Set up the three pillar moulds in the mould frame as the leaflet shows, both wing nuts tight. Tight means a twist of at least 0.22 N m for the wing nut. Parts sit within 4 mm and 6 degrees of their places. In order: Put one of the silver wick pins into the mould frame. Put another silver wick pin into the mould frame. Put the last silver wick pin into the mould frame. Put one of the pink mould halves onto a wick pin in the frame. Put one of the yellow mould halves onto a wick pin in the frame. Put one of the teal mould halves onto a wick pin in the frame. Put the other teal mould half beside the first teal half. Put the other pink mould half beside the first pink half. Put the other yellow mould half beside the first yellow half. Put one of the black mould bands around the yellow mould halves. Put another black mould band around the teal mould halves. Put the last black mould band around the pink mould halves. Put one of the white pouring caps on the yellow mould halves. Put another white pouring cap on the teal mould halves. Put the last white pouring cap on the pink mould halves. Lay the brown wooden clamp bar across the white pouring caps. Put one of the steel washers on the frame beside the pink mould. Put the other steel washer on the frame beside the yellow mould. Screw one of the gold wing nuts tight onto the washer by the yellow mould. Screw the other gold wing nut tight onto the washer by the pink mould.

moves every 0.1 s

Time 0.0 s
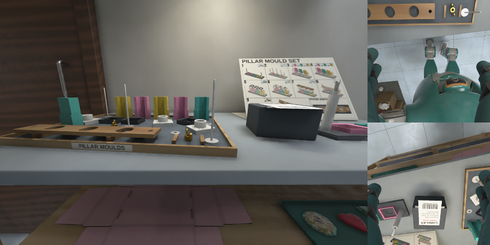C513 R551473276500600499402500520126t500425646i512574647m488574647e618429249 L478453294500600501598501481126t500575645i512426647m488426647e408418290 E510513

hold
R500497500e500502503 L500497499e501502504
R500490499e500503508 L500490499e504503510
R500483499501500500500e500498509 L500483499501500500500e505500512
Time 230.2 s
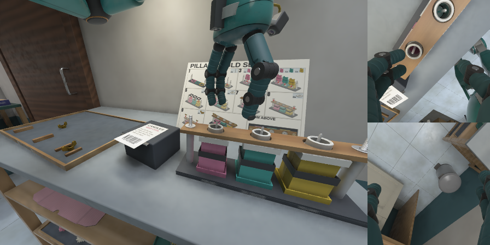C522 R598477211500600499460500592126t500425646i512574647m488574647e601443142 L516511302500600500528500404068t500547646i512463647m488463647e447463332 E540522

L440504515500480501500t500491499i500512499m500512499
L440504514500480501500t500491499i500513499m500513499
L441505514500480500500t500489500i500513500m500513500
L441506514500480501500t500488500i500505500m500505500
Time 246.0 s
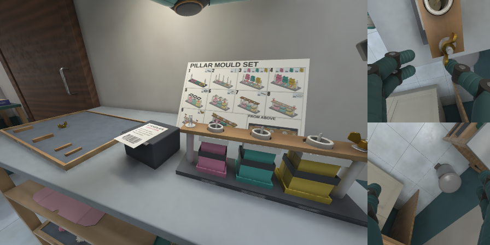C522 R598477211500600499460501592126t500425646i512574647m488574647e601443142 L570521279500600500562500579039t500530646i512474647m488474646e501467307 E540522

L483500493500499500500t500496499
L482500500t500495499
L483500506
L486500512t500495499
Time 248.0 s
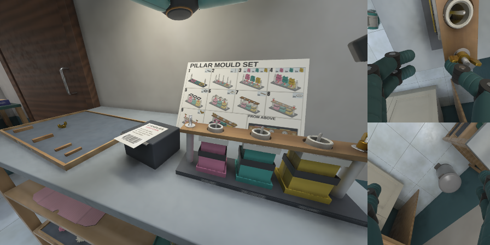C522 R598477211500600499460501592126t500425646i512574647m488574647e601443142 L564522278501600501559499581038t500529646i512474647m488474646e497468311 E540522

L488500515t500495499
L496501519
L503501520500498500500
L510501517500494500500t500502501
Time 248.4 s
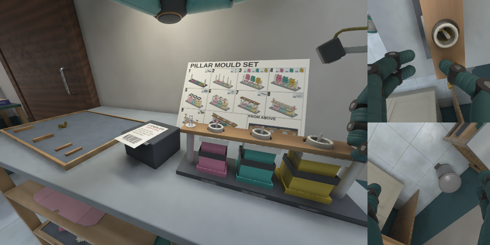C522 R598477211500600499460501592126t500425646i512574647m488574647e601443142 L561522285500600500558499581031t500522644i512474647m488474646e493468314 E540522

L516501511500490500500t500504501
L520501503500489500500t500505501
L521501497500489500500t500506501
L519500490500489500500t500505501
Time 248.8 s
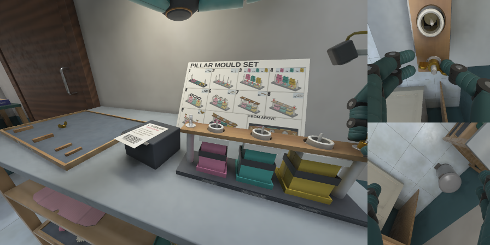C522 R598477211500600499460501592126t500425646i512574647m488574647e601443142 L569522287500600500545500590035t500526645i512474647m488474646e498468310 E540522

L515499487500490500500t500504501
L505499498500493500500
L496500511
L495501511t500498500
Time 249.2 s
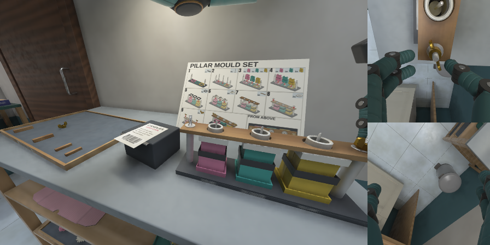C522 R598477211500600499460501592126t500425646i512574647m488574647e601443142 L572522286500600500535500594039t500530646i512474647m488474646e500468308 E540522

L498500505
Lt500498499
hold
hold
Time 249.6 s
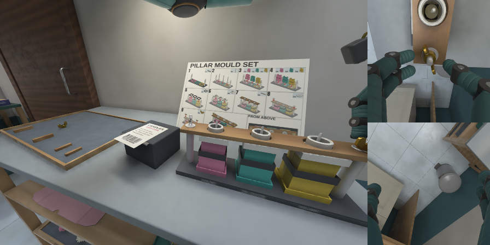C522 R598477211500600499460501592126t500425646i512574647m488574647e601443142 L571522287500600500535500594037t500528645i512474647m488474646e500468308 E540522

hold
L500501500t500492500i500506499m500505500
Lt500490500
Lt500496500i500506500
L500500500500503500500t500496500i500504500m500505500
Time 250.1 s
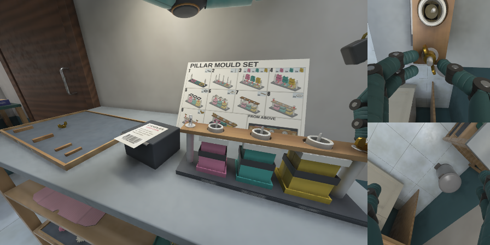C522 R598477211500600499460501592126t500425646i512574647m488574647e601443142 L571522287500600500536500593024t500520645i512479646m488479646e500468308 E540522

L499500499500517500500i500504500m500504500
L499500498500532500500t500497499i500502499m500502499
L499500498500539500500t500487495i500509497m500509497
L498500498500540499500t500496498i500503499m500503499
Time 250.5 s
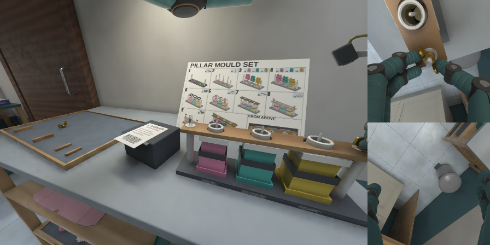C522 R598477211500600499460501592126t500425646i512574647m488574647e601443142 L571522287500600500574500567014t500516644i512485645m488485645e500468308 E540522

L498500498500540499500t500488496i500508498m500508498
L498499498500540500500t500484493i500511496m500510496
L498499499500540500500t500486494i500510497m500509497
L497500499500540500500t500489496i500508498m500505499
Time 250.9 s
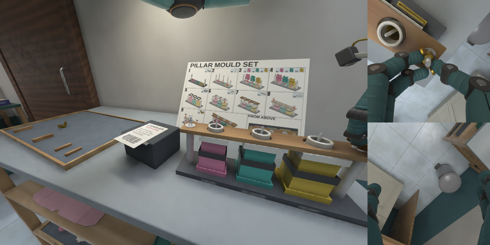C522 R598477211500600499460501592126t500425646i512574647m488574647e601443142 L570522287500600500599500512005t500512643i512486645m488494642e499468309 E540522

L497500499500540500500t500495499i500506499m500498502
L497500499500540500500t500497500i500504500m500495503
L497500500500541500500t500499500i500503499m500494502
L497500501500541500500t500500499i500502499m500494502
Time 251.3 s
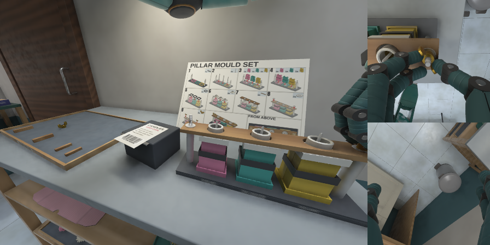C522 R598477211500600499460501592126t500425646i512574647m488574647e601443142 L569522287500600500588500453010t500514645i512485646m488490645e499467309 E540522

L497501501500540500500t500501500i500501500
L498501501500540500500m500496501
L499500501500540500500i500501500
L500500500500498500500t500499500m500498501
